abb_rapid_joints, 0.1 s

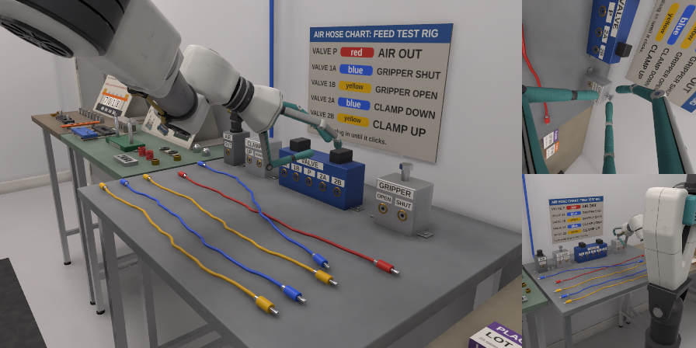R joints 34 81 -65 115 1 -58 108, 610 -543 1020, 75 -41 -51, 39 -35 85, 34, tips 0 -27 168, 19 11 199, -19 11 199. Torso joints 448. Base. Camera -113 -937 1227, 75 58 -31, 61 -79 -1
MoveAbsJ [34.4,81.4,-65.5,115.2,0.9,-57.8,107.6], vmax, fine, tool0;
g_MoveTo 34.3;
Set_thumb [0.0,-26.7,167.6];
Set_index [18.8,11.3,199.1];
Set_middle [-18.9,11.3,199.1];
Set_torso [448.1];
Set_base [0.0,0.0,0.0];

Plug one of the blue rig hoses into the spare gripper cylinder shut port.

MoveAbsJ [41.0,75.2,-68.5,110.8,18.6,-76.7,115.4], vmax, fine, tool0;
Set_thumb [0.0,-27.0,167.4];
Set_index [18.4,10.8,198.8];
Set_middle [-18.4,10.8,198.8];
Set_base [0.1,0.0,0.0];
